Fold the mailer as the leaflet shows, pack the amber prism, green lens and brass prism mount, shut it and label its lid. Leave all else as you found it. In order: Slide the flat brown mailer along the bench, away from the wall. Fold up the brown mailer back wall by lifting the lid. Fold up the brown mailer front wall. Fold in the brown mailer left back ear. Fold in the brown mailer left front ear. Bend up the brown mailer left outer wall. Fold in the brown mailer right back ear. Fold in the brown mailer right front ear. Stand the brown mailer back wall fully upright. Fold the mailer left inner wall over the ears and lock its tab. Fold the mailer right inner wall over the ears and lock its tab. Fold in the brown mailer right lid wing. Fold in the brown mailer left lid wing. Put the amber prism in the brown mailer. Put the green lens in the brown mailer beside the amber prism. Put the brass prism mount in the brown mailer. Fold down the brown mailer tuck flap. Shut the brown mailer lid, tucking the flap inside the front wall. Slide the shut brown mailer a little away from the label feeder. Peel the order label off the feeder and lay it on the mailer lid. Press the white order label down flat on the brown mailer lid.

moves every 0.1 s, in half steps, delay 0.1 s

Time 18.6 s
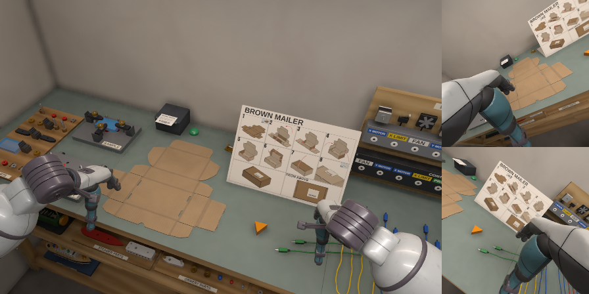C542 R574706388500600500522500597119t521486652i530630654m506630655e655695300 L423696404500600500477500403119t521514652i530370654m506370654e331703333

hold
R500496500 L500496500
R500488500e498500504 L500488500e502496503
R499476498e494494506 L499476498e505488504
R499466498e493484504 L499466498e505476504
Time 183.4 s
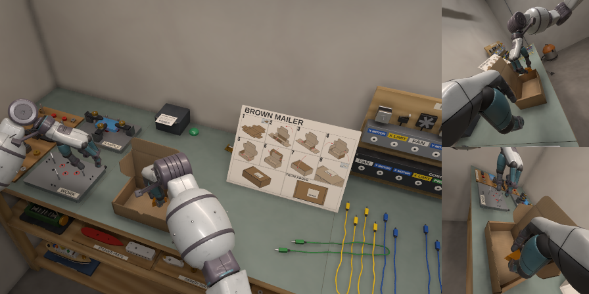C542 R454722433500600499451501587019t522537652i530576654m505576655e515694313 L394712458524597498403524505024t521473653i522411654m508446593e311716377

R506562510t500512497
R503562501
R499560498i500494498
R500552500
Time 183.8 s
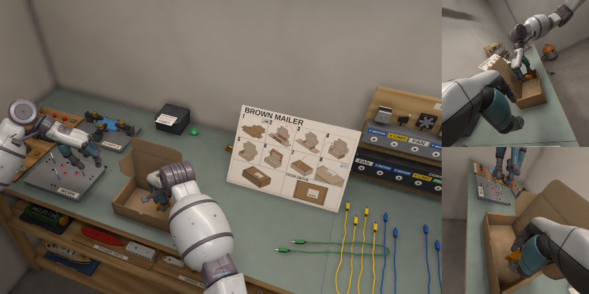C542 R455736435500600499451501587019t522537653i530577654m506576655e513699311 L394712458524597498403524505024t521473653i522411654m508446593e311716377

R500538500
R500528500t500509498i499496499m501494498
R500512500t500503499i500499499m500498499
Rt500499500i500501500m500501500
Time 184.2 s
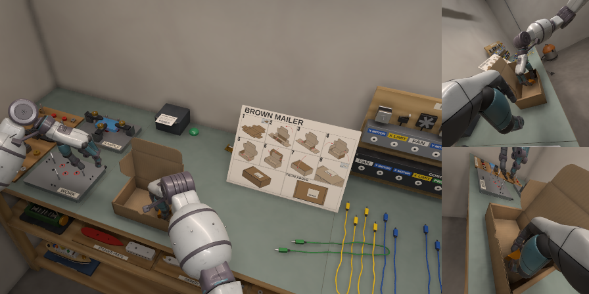C542 R455743435500600500451500587019t522537653i530577654m506576655e512701310 L394712458524597498403524505024t521473653i522411654m508446593e311716377

hold
Ri500501500m500501500
Rt500499500i500501500m500501500
Rt500497500i500503500m500503500
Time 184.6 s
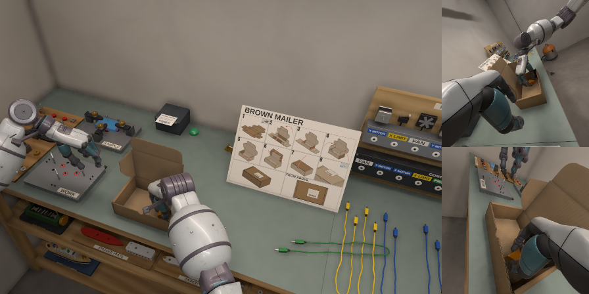C542 R455743435500600500451500587022t522535653i530578654m505577655e512701310 L394712458524597498403524505024t521473653i522411654m508446593e311716377

Rt500493500i500507500m500509499
Ri499509500m500511499
Rt500497500i499505500m500506499
Rt500501500m500501500
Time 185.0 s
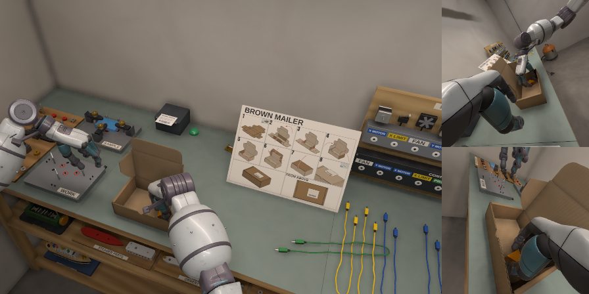C542 R455743435500600500451500587037t522529653i530586654m505587654e512701310 L394712458524597498403524505024t521473653i522411654m508446593e311716377

hold
hold
R502474499500498500500
R502446499
R500416500e516462512
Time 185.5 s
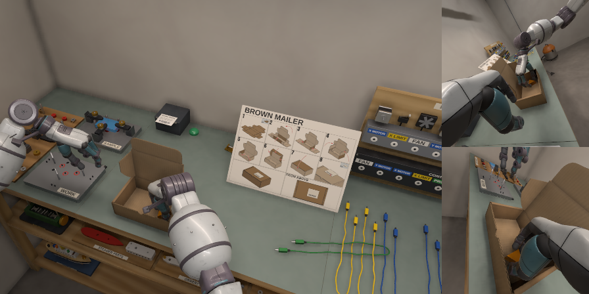C542 R456740435500600500450500587036t522530653i529586654m505586654e513699311 L394712458524597498403524505024t521473653i522411654m508446593e311716377

R496408493e516458512
R489408472e522464499
R482424453
R487458461
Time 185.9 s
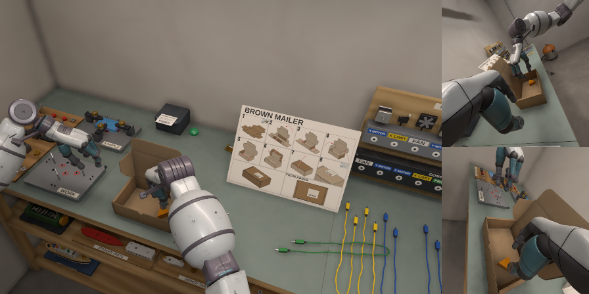C542 R454721431500600500450500587035t522530653i529586654m505586654e518692311 L394712458524597498403524505024t521473653i522411654m508446593e311716377

R497484486
R500500500
hold
hold
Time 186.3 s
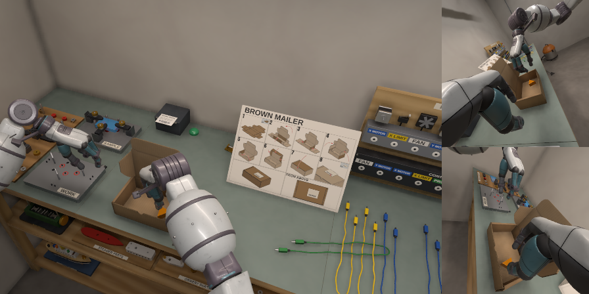C542 R453718428500600500450500587035t522530653i529586654m505586654e518692310 L394712458524597498403524505024t521473653i522411654m508446593e311716377

hold
R510454490501506502500t500495500i500504500m500504500 L499474498
R523412480501514502500t500492500i500508500m500508500 L500450500
R536396470501518502500t500489500i500510500m500510500 L502434499
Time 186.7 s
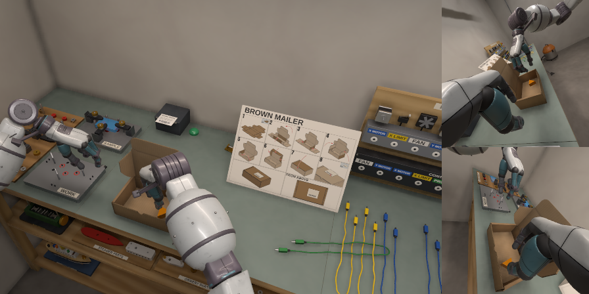C542 R454712427499600500453500588040t522528653i529588654m505588654e521688309 L394709458524597498403524505024t521473653i522411654m508446593e311714379

R541418463499520503500t500488500i500511500m500511500 L502444496
R544444461498526504500t500488500i500511500m500511500e536474466 L499464498
R542466464499532505500t500488500i500511500m500511500e533482461
R544484463499536505500t500489500i500511500m500511500
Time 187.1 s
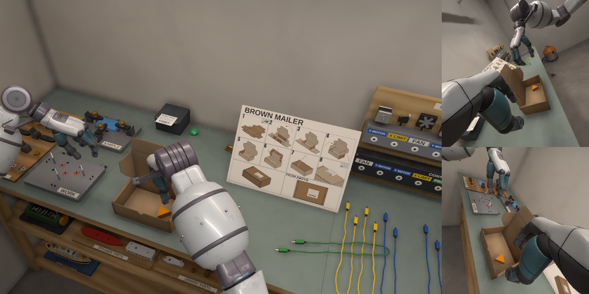C542 R463696419497600500469499595068t521514653i530602654m505602654e528683302 L394699457524597498403524505024t521473653i522411654m508446593e312711381

R548492459500538504500t500489500i500511500m501511500 L501500502
R552498454500538504500t500489500i500511500m501511500
R556498452499538505500t500488500i500511500m500511500
R556500452499536505500t500488500i500511500m500511500
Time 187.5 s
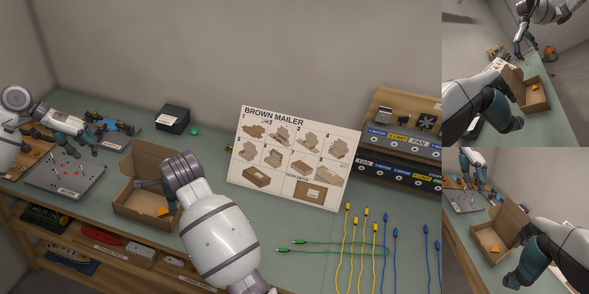C542 R473694410494600502496498600096t521500653i530616654m506616654e534683291 L394699458524597498403524505024t521473653i522411654m508446593e312710381

R556502452499536505500t500490499i500507501m500510500
R552502454498538504500m500507500
R550502455498538504500i500503500
R550504455499538505500e520492450
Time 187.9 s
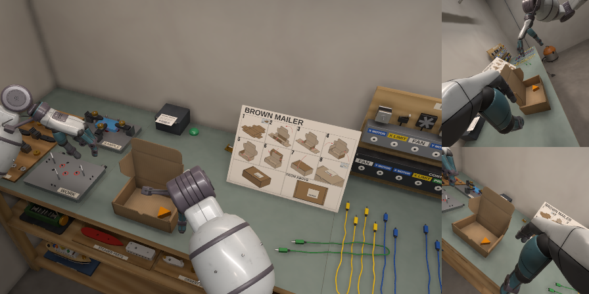C542 R484694400490599503524499597118t521489652i530626655m506628655e538683279 L395699458524597498403524505024t521473653i522411654m508446593e312710381

R552510454499536505500e519490445
R557522451499536503500
R557530451499534503500
R538522466499522503500
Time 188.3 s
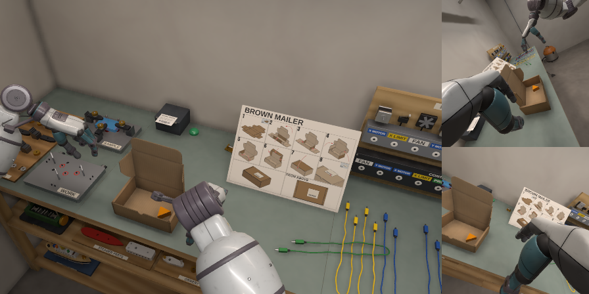C542 R496698390488599506549500587119t521488652i530626655m506628655e542682266 L394699458524597498403524505024t521473653i522411654m508446593e312710381

hold
hold
hold
hold
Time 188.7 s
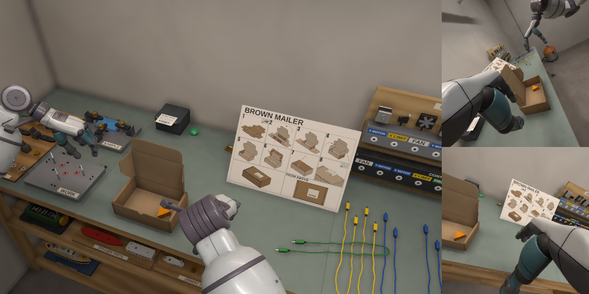C542 R499699388487599507555501584119t521488652i530626655m506628655e542682264 L394699458524597498403524505024t521473653i522411654m508446593e312710381

hold
hold
L502500499
hold
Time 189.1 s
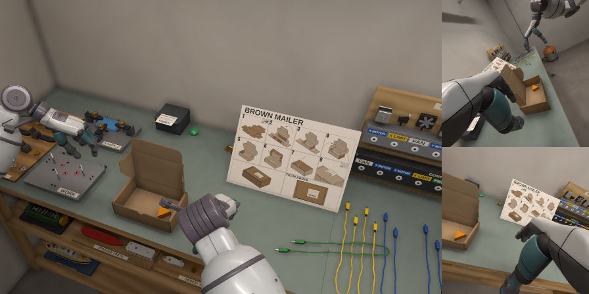C542 R499699387487599507554501584119t521488652i530626655m506628655e542682264 L395699458524597498403524505024t521473653i522411654m508446593e312710381

hold
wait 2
B501498501
B503495504
B506491507
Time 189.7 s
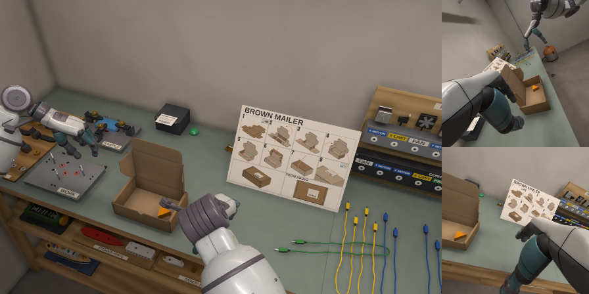C542 R499699388488599507554501584119t521488652i530626655m506628655e543682265 L395699458524597498403524505024t521473653i522411654m508446593e312710381

L503500501 B508487510
B511483513
B513479516
B515476518
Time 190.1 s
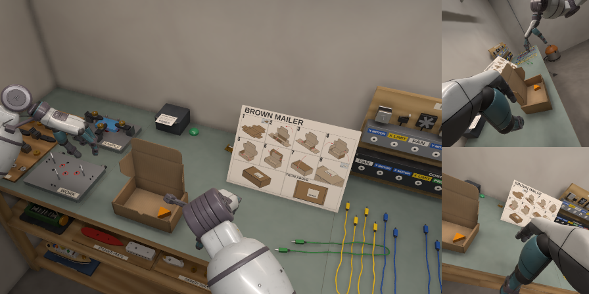C542 R501699393487599506551501586119t521488652i530626655m506628655e551682273 L395699459524597499403524502024t521473653i522411654m508446593e316710380

B516474520
B518471523
B520468525
B522466526
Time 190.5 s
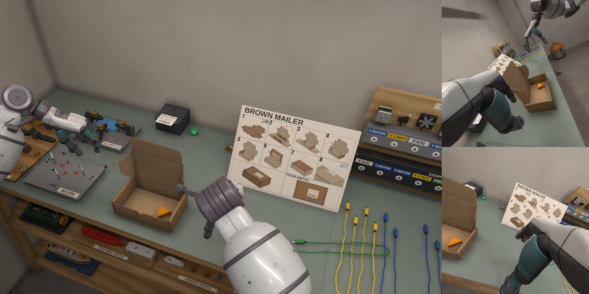C542 R505699403487599506546501589119t521488652i530626655m506628655e563682287 L395699462524597501403524495024t521473653i522411654m508446593e321710378

B523465527
B524463529
B524462530
B525462530
